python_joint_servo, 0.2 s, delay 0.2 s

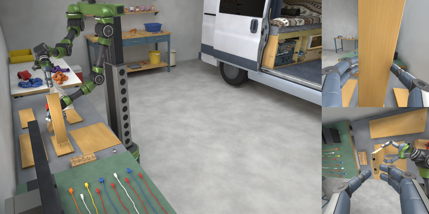R joints -43 62 47 28 -62 146, 622 368 469, 7 24 -97, -27 -93 -25, 17, tips 0 -18 145, 12 17 147, -12 17 147. L joints -7 12 60 -109 -47 -154, 625 376 228, 22 97 1, 97 -22 0, 66, tips 0 40 144, 12 -43 146, -12 -43 146. Torso joints 750. Base. Camera 1205 1968 1045, -63 -64 -43, -71 70 -1
right.servo_j([-0.748, 1.091, 0.815, 0.496, -1.078, 2.551])
right.gripper.move(0.017)
right.move_thumb(0.000, -0.018, 0.145)
right.move_index(0.012, 0.017, 0.147)
right.move_middle(-0.012, 0.017, 0.147)
left.servo_j([-0.114, 0.205, 1.043, -1.901, -0.816, -2.691])
left.gripper.move(0.066)
left.move_thumb(0.000, 0.040, 0.144)
left.move_index(0.012, -0.043, 0.146)
left.move_middle(-0.012, -0.043, 0.146)
torso.move(0.750)
base.move(0.000, 0.000, 0.000)

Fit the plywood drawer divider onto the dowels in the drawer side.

right.servo_j([-0.749, 1.088, 0.819, 0.495, -1.079, 2.553])
left.servo_j([-0.115, 0.230, 0.964, -1.954, -0.839, -2.617])
left.gripper.move(0.051)
left.move_thumb(0.000, -0.007, 0.125)
left.move_index(0.012, -0.001, 0.134)
left.move_middle(-0.012, 0.000, 0.134)
